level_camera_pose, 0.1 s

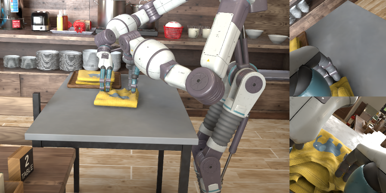R -163 452 1682, 0 100 -10, 2 -10 -99, 63, tips 21 16 153, 30 99 155, 6 100 155. L -33 452 1680, 0 99 -13, 3 -13 -99, 63, tips 21 -16 153, 30 -99 154, 6 -100 154. Base. Camera 487, 1 28 96, 100 -5 0
R459613671500600490502490401063t500500500i500500500m500500500 L492613670500599487503487401063t500500500i500500500m500500500 B500500500

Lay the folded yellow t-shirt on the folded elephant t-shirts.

R459614671500600490502490400063t500501500 L492614670500599487503487401063
